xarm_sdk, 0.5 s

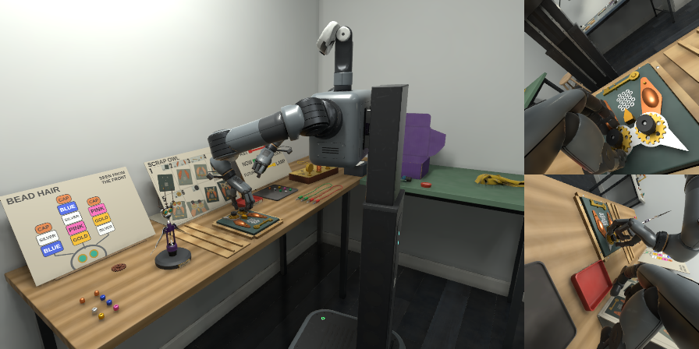R 520 -204 918, 44 1 -90, -8 100 -3, 29, tips 17 15 108, 27 77 109, 6 44 74, -13 40 67. L 457 71 853, 0 -1 -100, 100 6 0, 33, tips 17 -23 123, 26 -72 125, 6 -72 125, -13 -40 65. Base. Camera -272 1169 1378, 47 -84 -28, -88 -48 -4
right.set_servo_cartesian([519.9, -204.1, 918.3, -178.4, 25.8, -174.7])
right.set_gripper_position(253)
right.move_thumb(17.0, 15.4, 108.0)
right.move_index(26.7, 77.1, 109.2)
right.move_middle(5.6, 43.9, 74.4)
right.move_ring(-13.1, 40.2, 66.6)
left.set_servo_cartesian([456.9, 71.2, 853.4, 180.0, 0.6, 93.2])
left.set_gripper_position(295)
left.move_thumb(17.2, -22.5, 123.2)
left.move_index(25.8, -72.4, 124.6)
left.move_middle(5.6, -72.2, 124.6)
left.move_ring(-13.1, -40.3, 65.3)
base.move(0.0, 0.0, 0.0)

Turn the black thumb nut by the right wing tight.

right.set_servo_cartesian([519.8, -203.9, 918.7, -178.3, 25.8, -174.7])
right.set_gripper_position(252)
right.move_thumb(17.0, 15.2, 108.0)
right.move_index(26.4, 77.2, 109.2)
right.move_middle(5.6, 43.2, 73.7)
right.move_ring(-13.2, 40.5, 66.4)
left.set_servo_cartesian([453.7, 79.5, 885.6, 177.3, 0.3, 95.9])
left.set_gripper_position(289)
left.move_thumb(17.7, -22.2, 123.2)
left.move_index(25.9, -71.8, 124.6)
left.move_middle(5.6, -71.9, 124.6)
left.move_ring(-13.1, -40.2, 66.8)
base.move(-0.1, 0.0, 0.0)
